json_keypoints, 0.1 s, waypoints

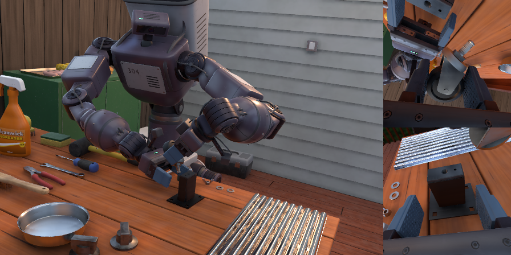R 614 404 60, 8 96 -28, 100 -8 1, 76. L 671 429 152, -1 -69 -73, 98 15 -15, 48. Camera 1468 879 474, -86 -44 -26, -48 87 9
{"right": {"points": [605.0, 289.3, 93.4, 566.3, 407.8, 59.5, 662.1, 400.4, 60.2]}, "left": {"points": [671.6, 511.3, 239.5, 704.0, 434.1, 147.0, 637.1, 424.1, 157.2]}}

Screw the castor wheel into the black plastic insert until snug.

{"right": {"points": [604.9, 317.2, 84.0, 589.8, 435.5, 52.1, 647.5, 428.8, 52.8]}, "left": {"points": [603.6, 563.7, 196.5, 654.4, 466.9, 139.7, 611.7, 444.2, 167.6]}}
